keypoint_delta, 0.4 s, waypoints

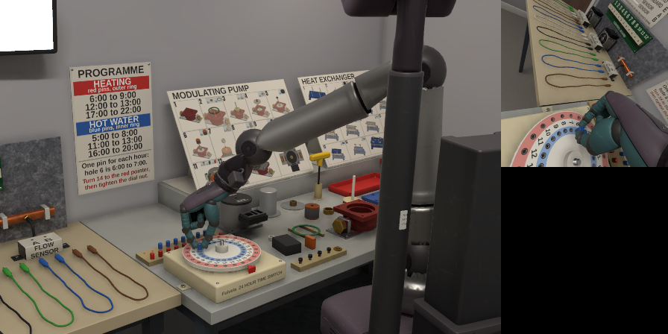R -102 512 1170, 0 100 0, -100 0 7, 0, tips 15 36 124, 16 56 125, 7 45 62, -10 43 56, -22 42 51. Base. Camera 585, 0 28 96, 100 -1 0

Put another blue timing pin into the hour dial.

R499505500505500499496500500t501510497i502490496m500500500r500499500l501499500
